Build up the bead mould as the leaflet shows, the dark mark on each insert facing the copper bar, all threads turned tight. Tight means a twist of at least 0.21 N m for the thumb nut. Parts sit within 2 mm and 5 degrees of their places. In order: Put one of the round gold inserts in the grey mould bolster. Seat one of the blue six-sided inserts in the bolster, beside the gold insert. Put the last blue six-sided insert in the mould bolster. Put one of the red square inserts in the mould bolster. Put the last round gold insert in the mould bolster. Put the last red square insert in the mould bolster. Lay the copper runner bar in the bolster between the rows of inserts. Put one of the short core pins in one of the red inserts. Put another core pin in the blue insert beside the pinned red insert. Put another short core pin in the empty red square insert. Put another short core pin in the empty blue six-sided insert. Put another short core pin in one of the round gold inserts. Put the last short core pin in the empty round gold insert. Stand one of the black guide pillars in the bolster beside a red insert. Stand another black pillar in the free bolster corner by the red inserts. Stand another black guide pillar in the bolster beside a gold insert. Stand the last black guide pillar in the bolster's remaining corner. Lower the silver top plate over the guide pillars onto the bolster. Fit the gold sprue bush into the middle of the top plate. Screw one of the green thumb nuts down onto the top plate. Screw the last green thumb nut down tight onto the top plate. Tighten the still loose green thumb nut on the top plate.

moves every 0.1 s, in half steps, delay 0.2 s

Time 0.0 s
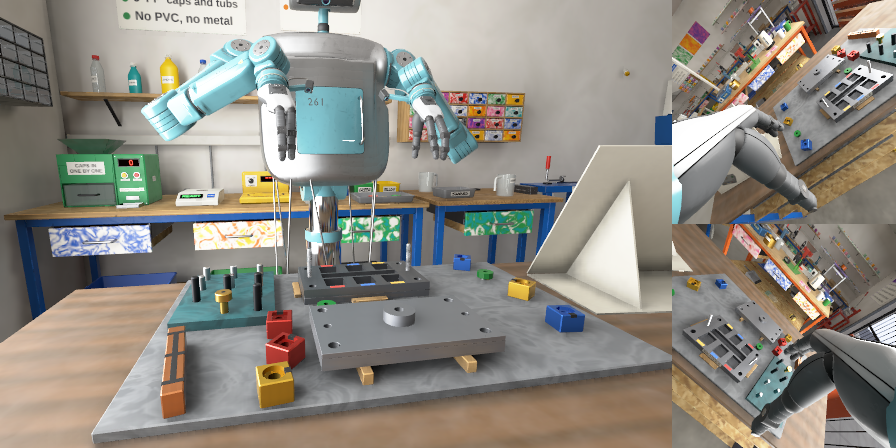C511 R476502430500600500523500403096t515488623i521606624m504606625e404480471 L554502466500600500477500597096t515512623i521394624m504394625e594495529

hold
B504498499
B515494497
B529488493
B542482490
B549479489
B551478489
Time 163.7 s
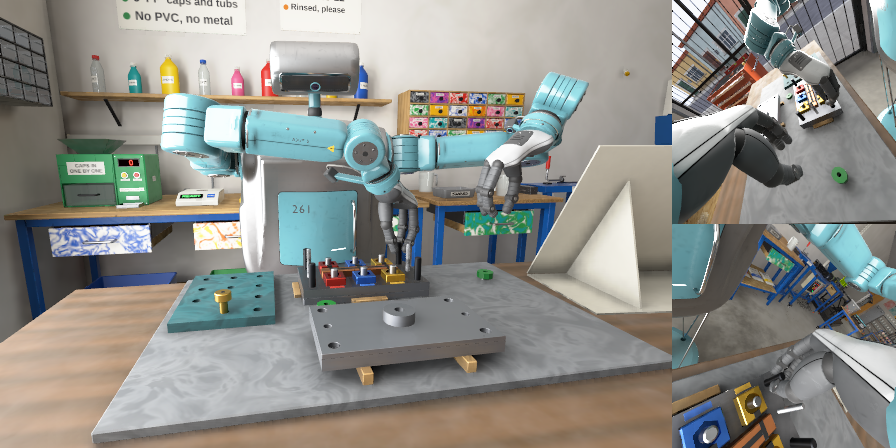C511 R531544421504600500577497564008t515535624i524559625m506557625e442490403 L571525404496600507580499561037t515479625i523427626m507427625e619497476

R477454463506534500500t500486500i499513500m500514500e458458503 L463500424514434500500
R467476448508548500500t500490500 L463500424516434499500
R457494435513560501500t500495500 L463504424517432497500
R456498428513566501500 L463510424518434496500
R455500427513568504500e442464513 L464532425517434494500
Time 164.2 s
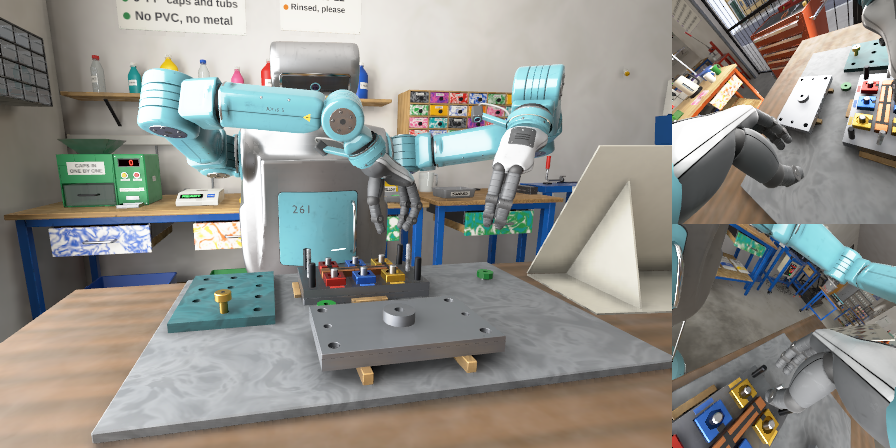C511 R525534411504600505594494534037t515521624i524573626m506573625e430482404 L561526385489598517531487594038t515480625i523426625m507427626e611491460

R455500427513568504500e451456519 L466556427518436493500
R455500429513566507500e462454521 L470572434518442493500
R456500428513566507500e477454523 L474580443516452493500
R456498428513568507500 L483580463511468494500
R456500428513568510500 L491578483506484497500
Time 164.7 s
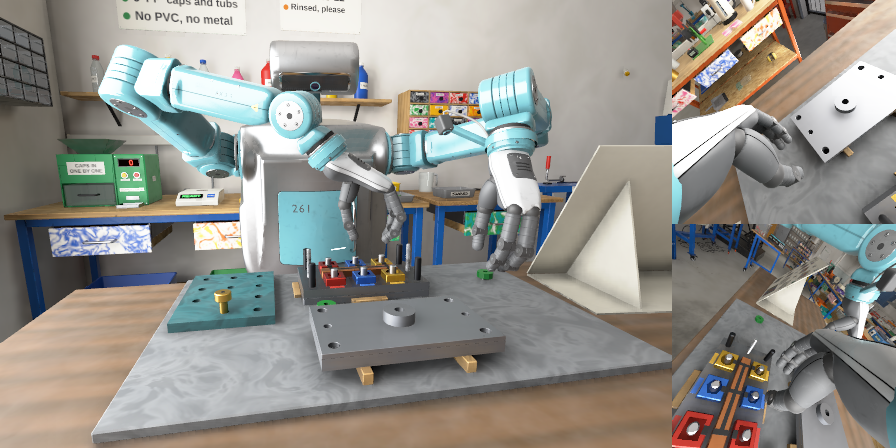C511 R512534392506599514596498473038t515520624i524573626m506573625e418471408 L552539367482595526479471593038t515480625i523426625m507427626e595490440

R456500428513566513500 L499568493501494499500
R456500428513566513500 L500556497
R453500428513566513500e516480510 L500536500
R453500428514566514500e511502497 L499520501
R456502428514566517500e516518487
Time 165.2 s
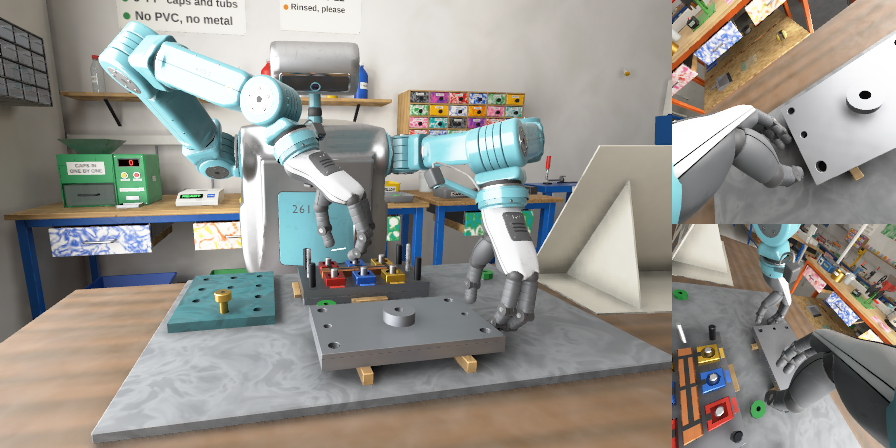C511 R500534374507597523563513424038t515520624i524573626m506573625e419463413 L551555365482595527472469591038t515480625i523426625m507427626e592497437

R457508429514564517500e523524483
R462530436511558517500e524532482
R466552446509548514500e528544474
R479570465507532510500e520548477
R489574480503518506500e514544480
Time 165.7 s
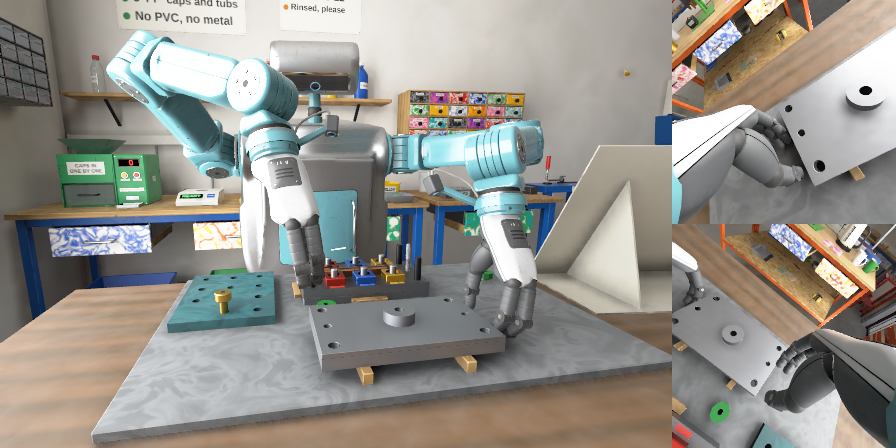C511 R489539357508595530513529405038t515520624i523573626m506573625e424470408 L551556365482595527472469591038t515480625i523426625m507427626e592497437

R496568493500508503500e506540483
R499556499e500538486 L501500501
R500538500e496528490 Le500494500
R500520500
R500506500
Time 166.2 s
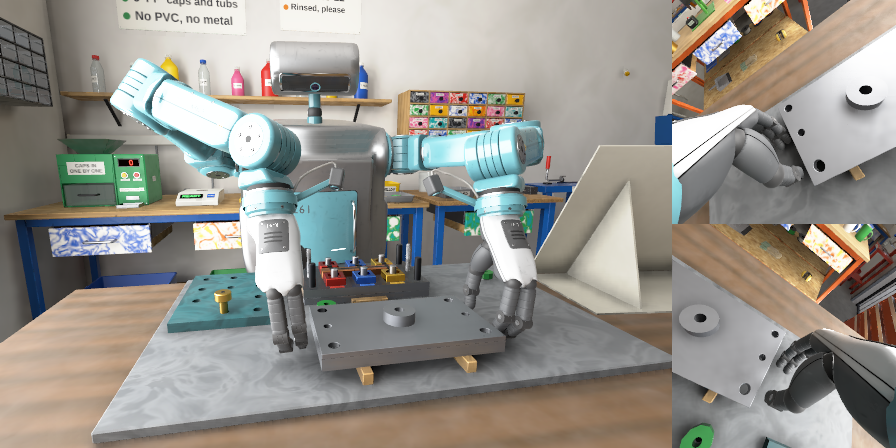C511 R488555354508595531503531405038t515520624i524573626m506573625e425481404 L551556365482595527472469591038t515480625i523426625m507427625e592497437

hold
hold
hold
hold
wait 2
R510498504 L493498496
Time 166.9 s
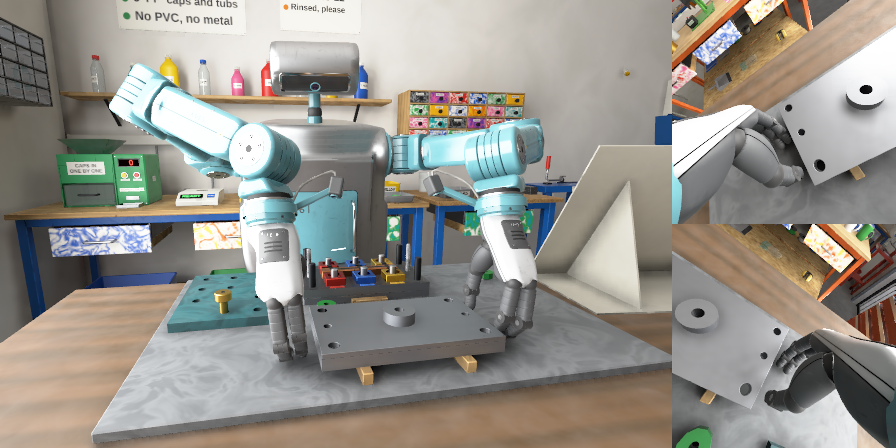C511 R488556354508595531504531405038t515520624i524573626m506573625e425481404 L551556365482595527472469591038t515480625i523426625m507427626e592497437

R521498507 L484498493
R528498506 L476498493
R527500504 L475500494
R528500506 L472500494i501500500
R530500507 L470500496499502501500
R527498507t505500501i504500500e508512497 L470498496t505500500
